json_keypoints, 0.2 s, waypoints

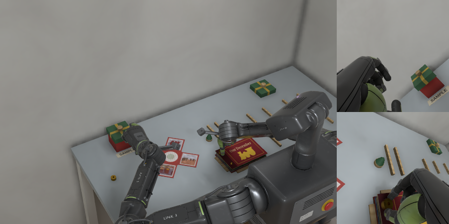R 484 -65 843, -1 0 -100, 79 -61 0, 7, tips 12 31 124, 18 61 126, 6 45 70, -10 41 63, -22 40 56. L 570 294 992, 58 7 -81, -81 12 -57, 24, tips 16 -20 107, 16 -74 108, 6 -43 74, -10 -40 66, -22 -40 59. Base. Camera -649 836 2250, 67 -38 -64, -50 -87 0
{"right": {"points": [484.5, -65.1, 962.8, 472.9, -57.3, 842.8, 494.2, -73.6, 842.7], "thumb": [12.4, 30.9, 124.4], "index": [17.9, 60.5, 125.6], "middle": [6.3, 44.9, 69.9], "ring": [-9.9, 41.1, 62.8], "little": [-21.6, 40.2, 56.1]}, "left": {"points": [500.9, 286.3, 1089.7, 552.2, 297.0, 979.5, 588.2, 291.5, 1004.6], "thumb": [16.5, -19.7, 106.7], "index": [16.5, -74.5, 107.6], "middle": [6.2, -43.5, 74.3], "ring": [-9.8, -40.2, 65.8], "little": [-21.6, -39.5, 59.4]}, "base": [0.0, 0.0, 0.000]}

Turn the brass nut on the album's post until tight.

{"right": {"points": [484.9, -64.4, 963.2, 475.9, -58.4, 843.3, 492.1, -70.8, 843.1], "thumb": [17.8, 36.6, 122.4], "index": [16.5, 55.7, 123.6], "middle": [6.2, 44.8, 69.8], "ring": [-10.0, 41.1, 62.5], "little": [-21.0, 40.3, 55.6]}, "left": {"points": [501.1, 286.4, 1089.5, 552.4, 297.2, 979.4, 588.3, 291.7, 1004.3], "thumb": [16.1, -19.1, 106.8], "index": [16.0, -74.5, 107.6], "middle": [6.3, -43.4, 73.7], "little": [-21.4, -39.5, 58.8]}, "base": [0.2, 0.0, 0.000]}
